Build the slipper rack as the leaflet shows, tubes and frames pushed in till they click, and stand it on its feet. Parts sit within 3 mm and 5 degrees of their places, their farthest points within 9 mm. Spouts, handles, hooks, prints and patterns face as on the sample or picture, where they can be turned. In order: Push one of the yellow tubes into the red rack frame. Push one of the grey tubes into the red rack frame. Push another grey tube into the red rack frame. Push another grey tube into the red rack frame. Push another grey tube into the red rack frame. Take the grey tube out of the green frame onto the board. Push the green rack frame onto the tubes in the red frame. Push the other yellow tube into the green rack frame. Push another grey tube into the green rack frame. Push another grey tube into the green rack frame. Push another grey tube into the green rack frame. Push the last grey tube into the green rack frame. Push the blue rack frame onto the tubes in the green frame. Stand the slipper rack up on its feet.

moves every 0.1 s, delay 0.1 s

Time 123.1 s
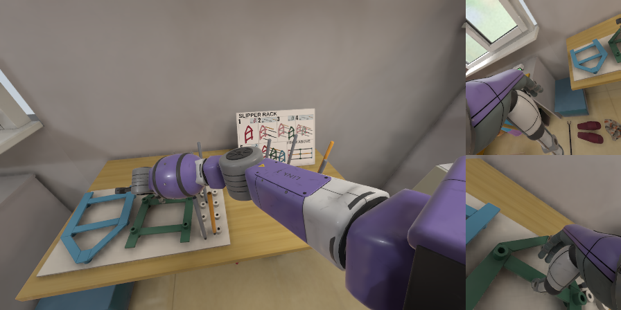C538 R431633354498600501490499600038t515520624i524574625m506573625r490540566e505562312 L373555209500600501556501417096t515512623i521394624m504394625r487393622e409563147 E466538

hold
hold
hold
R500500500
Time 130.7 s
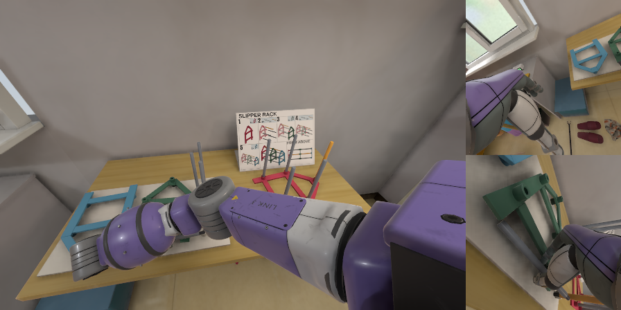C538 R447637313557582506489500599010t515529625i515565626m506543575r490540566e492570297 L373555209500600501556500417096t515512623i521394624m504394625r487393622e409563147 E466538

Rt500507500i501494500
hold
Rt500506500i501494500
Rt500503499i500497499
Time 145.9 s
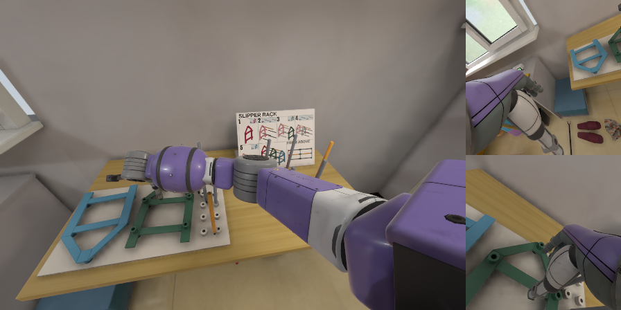C538 R434618351500600500490500599078t515496625i521600626m505578623r490540566e511566313 L373555209500600501556500417096t515512623i521394624m504394625r487393622e409563147 E466538

Rm502525502
Rm501509499
hold
hold
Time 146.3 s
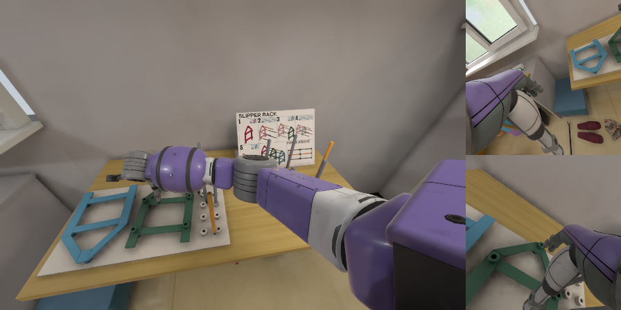C538 R434618351500600500490500599096t515488623i523604625m506606625r490540566e511566313 L373555209500600501556500417096t515512623i521394624m504394625r487393622e409563147 E466538

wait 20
Re500495503
Re500486507
Re499478510
Re498475510
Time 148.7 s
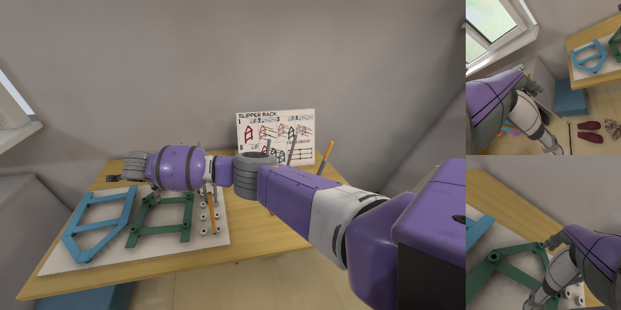C538 R434618351500600500490500599096t515488623i523604625m506607625r490540566e511564315 L373555209500600501556500417096t515512623i521394624m504394625r487393622e409563147 E466538

R500500500e497474509
Re495474507
Re494474505
Re493474503
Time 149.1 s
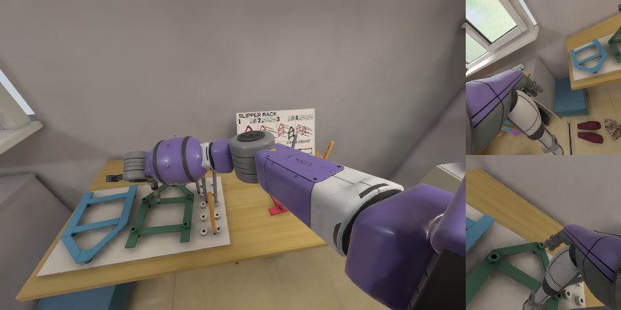C538 R434618351500600500490500599096t515488623i523604625m506607625r490540566e510550319 L373555209500600501556500417096t515512623i521394624m504394625r487393622e409563147 E466538

Re492474501
Re490474500
Re490476499
hold
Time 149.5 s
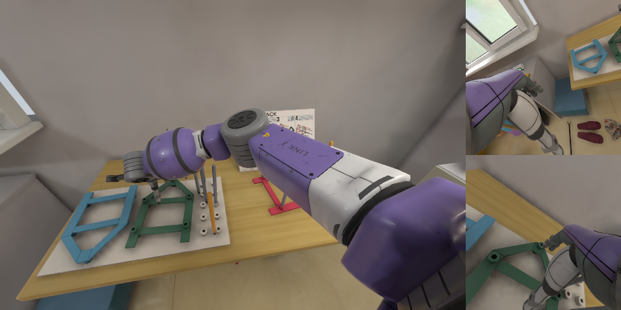C538 R434618351500600500490500599096t515488623i523604625m506607625r490540566e507542319 L373555209500600501556500417096t515512623i521394624m504394625r487393622e409563147 E466538

hold
hold
hold
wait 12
R500504501t500508501i500497500m500496500
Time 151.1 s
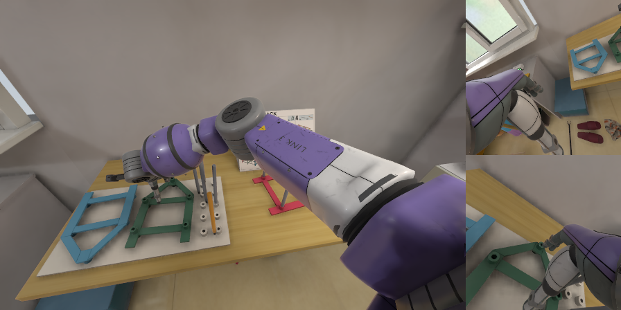C538 R434618351500600500490500599096t515488623i523604625m506607625r490540566e505539319 L373555209500600501556500417096t515512623i521394624m504394625r487393622e409563147 E466538

R500508501t500513501i500491500m500490500
R500513500t500515501i501489500m500487500
R500514500t499513500m500487500
R500515500t499513500i500492499m500487500
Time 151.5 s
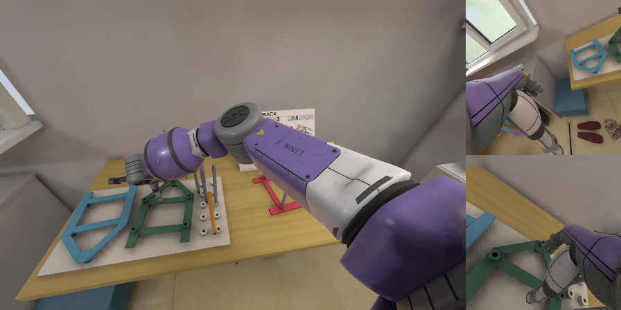C538 R434622351500600500490500599077t516502624i524593626m506595625r490540566e505541318 L373555209500600501556500417096t515512623i521394624m504394625r487393622e409563147 E466538

R500515500t500514500i500488500m500488500
R500515500t500513500i500487500m500488500
R500515501t500504500i500488500m500488500e496507496
R501516501t500502500i500495500m500495500e495507496
